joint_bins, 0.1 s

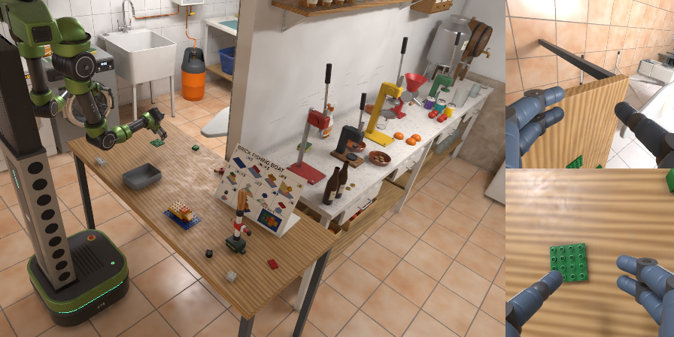R joints -13 6 87 45 -67 78, 579 -27 91, 44 12 -89, 13 -99 -7, 55, tips 0 -37 145, 12 35 146, -12 35 146. L joints 45 -8 99 75 -52 107, 509 420 140, 62 -15 -77, 78 1 62, 51, tips 0 35 145, 12 -34 147, -12 -34 146. Torso joints 816. Base. Camera -485 -1644 1259, 63 52 -58, 69 -71 12

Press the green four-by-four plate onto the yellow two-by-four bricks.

126 131 122 132 130 127 112 128 128 128 128 128 128 128 128 128 128 128 128 128 128 128 104 128 128 128 128 128 128 128 128 128 128 128 128 128
